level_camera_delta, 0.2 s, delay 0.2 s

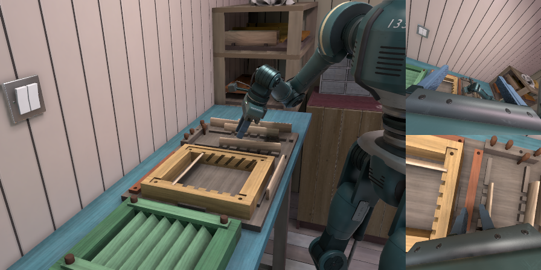R 108 420 1036, -38 91 17, 2 -17 99, 27. L 280 -45 700, -75 18 63, 55 -35 76, 110. Base. Camera 529, -1 38 92, 100 4 0

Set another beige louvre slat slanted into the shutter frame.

R531501534484528498500 L500500500 B500500500
